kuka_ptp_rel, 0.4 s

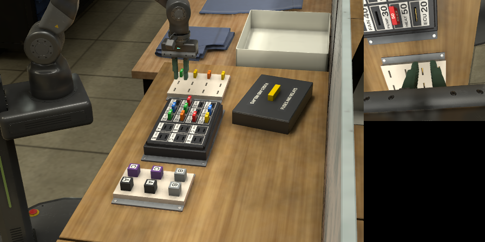R joints 16 34 97 0 49 -74, 463 -189 103, 0 0 -100, -85 53 0, 22. Torso joints 487. Base. Camera -73 -1904 963, 26 83 -50, 95 -32 -4

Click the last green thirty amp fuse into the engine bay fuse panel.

PTP_REL {A1 -12.60, A2 0.29, A3 0.05, A4 0.00, A5 -0.33, A6 12.59}
